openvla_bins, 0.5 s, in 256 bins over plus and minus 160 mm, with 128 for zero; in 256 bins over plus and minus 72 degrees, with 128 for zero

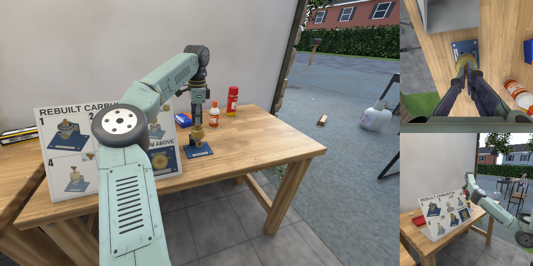R -11 -49 653, 0 85 52, -17 -51 84, 3. Base. Head -21 31. Camera 451, 0 -85 -52

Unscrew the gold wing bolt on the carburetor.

128 128 128 128 100 111 1 128 128 128 128 128
